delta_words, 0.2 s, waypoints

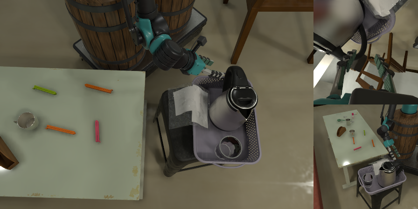R 238 776 438, 75 64 18, -41 24 88, 60. Camera 1448, 2 94 35, 100 -2 0

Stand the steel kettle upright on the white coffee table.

R right 2 down 6 near 5 tipaway 1 cw 1 tipright 2
